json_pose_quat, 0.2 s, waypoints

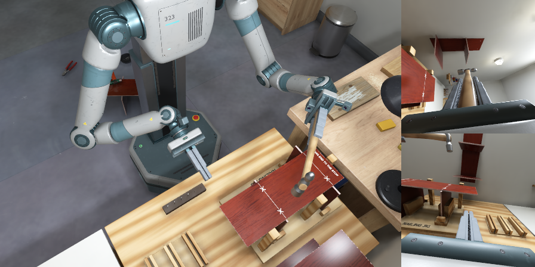R 544 -164 963, 97 1 -24, 1 -100 -2, 3. L 686 118 1177, 57 -80 20, -3 22 98, 32. Base. Camera 897 -455 1987, -43 31 -85, 54 84 3
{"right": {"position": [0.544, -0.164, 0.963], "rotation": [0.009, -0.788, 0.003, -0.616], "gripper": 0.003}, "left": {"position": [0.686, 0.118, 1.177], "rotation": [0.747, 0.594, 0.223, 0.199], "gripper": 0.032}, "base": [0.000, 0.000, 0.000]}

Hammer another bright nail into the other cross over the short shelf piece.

{"right": {"position": [0.575, -0.129, 1.016], "rotation": [0.005, -0.792, -0.002, -0.610], "gripper": 0.005}, "left": {"position": [0.687, 0.118, 1.179], "rotation": [0.754, 0.586, 0.221, 0.201], "gripper": 0.022}}
